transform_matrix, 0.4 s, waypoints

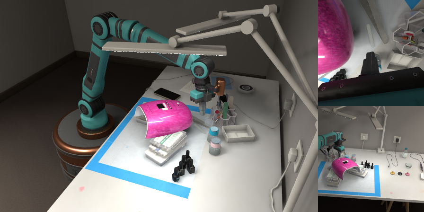R 723 425 862, 11 1 -99, -12 99 0, 0. Camera 1534 -151 1551, -76 33 -55, 41 91 -2
matrix: -0.986 -0.121 0.111 0.723 -0.121 0.993 0.010 0.425 -0.111 -0.004 -0.994 0.862; gripper: 0.000

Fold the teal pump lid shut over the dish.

matrix: -0.978 -0.121 0.170 0.741 -0.119 0.993 0.023 0.427 -0.172 0.002 -0.985 0.847
